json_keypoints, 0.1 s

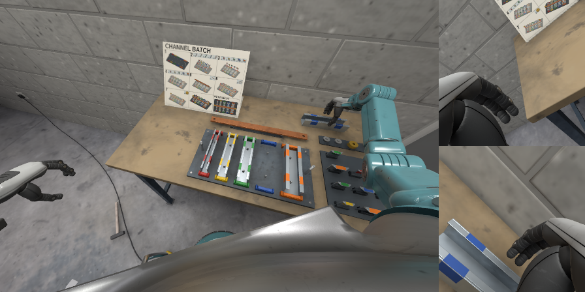R 499 -656 52, 0 -1 -100, 88 -47 0, 65, tips 15 6 125, 21 86 125, 4 86 126. L 401 380 136, 13 -3 -99, -96 26 -14, 50, tips 15 -14 125, 21 -79 126, 4 -79 125. Base. Head -15 55. Camera 138 -18 546, 55 -15 -82, -26 -97 0
{"right": {"points": [499.3, -655.6, 171.6, 461.4, -636.0, 51.6, 536.4, -676.4, 51.5], "thumb": [15.0, 6.0, 124.8], "index": [21.4, 86.1, 125.4], "middle": [4.1, 86.2, 125.9]}, "left": {"points": [385.1, 383.7, 255.1, 367.8, 388.9, 131.5, 434.6, 370.7, 141.1], "thumb": [15.4, -14.5, 124.6], "index": [21.1, -79.4, 125.7], "middle": [4.4, -79.4, 125.4]}, "base": [0.0, 0.0, 0.000], "head": [-0.261, 0.961]}

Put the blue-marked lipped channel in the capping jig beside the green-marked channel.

{"right": {"points": [500.7, -654.9, 152.6, 465.7, -636.4, 32.6, 535.3, -673.9, 32.5], "thumb": [15.0, 8.0, 124.8], "index": [21.4, 81.2, 125.4], "middle": [4.1, 81.3, 125.9]}, "left": {"points": [385.4, 383.7, 254.9, 367.8, 389.0, 131.1, 435.2, 370.7, 140.9], "thumb": [15.4, -14.4, 124.7], "index": [20.6, -78.8, 125.7], "middle": [4.3, -80.2, 125.4]}, "base": [0.2, 0.2, 0.000]}
